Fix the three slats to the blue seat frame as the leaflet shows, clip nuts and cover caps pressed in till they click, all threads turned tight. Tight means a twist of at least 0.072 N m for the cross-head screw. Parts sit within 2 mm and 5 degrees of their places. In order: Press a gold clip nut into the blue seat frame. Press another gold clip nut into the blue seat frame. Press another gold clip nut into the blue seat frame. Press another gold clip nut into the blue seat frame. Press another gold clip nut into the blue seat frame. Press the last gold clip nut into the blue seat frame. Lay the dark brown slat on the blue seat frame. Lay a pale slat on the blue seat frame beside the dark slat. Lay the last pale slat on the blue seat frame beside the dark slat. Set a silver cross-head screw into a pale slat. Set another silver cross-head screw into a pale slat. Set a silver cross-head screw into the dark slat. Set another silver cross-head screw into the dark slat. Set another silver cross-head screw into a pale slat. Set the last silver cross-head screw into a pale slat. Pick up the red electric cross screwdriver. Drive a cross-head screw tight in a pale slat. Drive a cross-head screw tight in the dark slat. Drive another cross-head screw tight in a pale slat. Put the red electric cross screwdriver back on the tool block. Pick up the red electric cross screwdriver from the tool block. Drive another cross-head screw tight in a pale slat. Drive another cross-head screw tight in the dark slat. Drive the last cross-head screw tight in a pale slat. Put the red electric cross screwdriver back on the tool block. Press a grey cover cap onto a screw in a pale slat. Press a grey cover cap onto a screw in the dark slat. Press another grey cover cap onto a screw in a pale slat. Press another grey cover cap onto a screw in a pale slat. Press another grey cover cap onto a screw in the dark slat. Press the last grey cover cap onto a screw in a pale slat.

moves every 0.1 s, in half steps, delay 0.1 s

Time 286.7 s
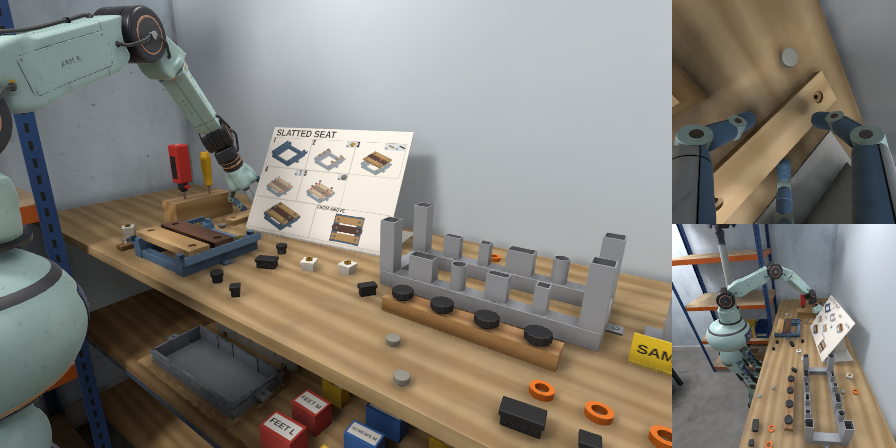C518 R436585551530588536595477478073t500455646i538522647m461522647e399474463

Ri501501500
Rt500498500i503502500m498501500
R500494500
R500488500i502501500
R500482500
R497474501498498499500t500496500i503502500m497502500
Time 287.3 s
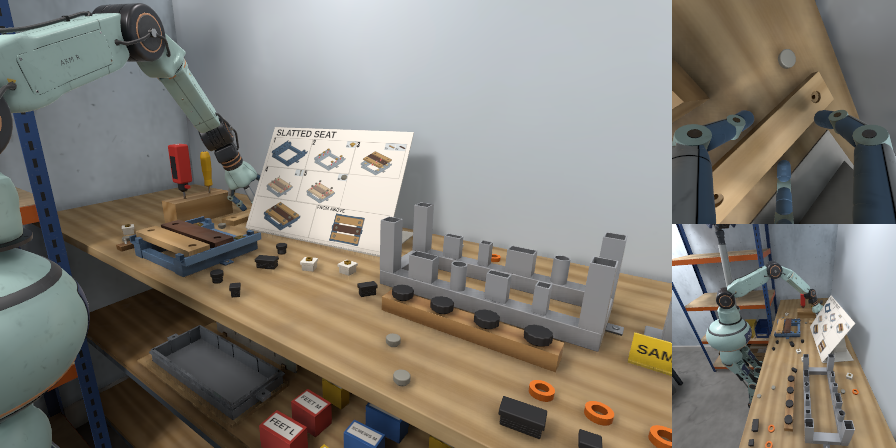C518 R436582551530588536595477478077t500453646i540523647m460523646e399473463

R494464504495490497500
R488454510492478494500t500497500
R484434528483458489500
R479414546475440483500
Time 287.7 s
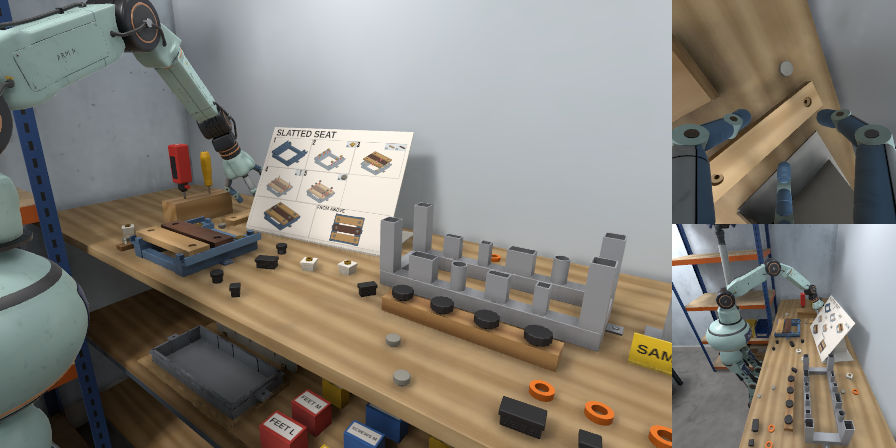C518 R434572554528589535596471497084t500450646i543525647m457525646e397468461

R478412552473432482500
R480418548475430483500
R488434537478434486500
R495452522481442488500
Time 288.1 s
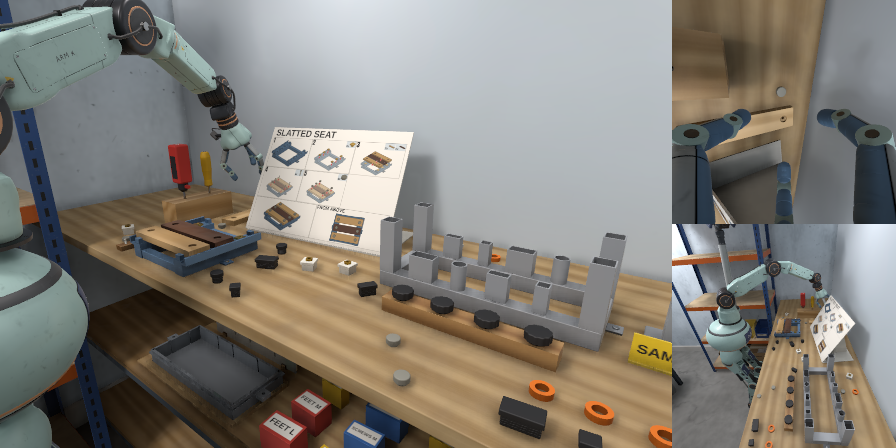C518 R430556563524592532583464543084t500450646i543525647m457525646e396470463

R506476505481446488500
R513492491483446489500
R520510479482446491500
R522522473481444493500
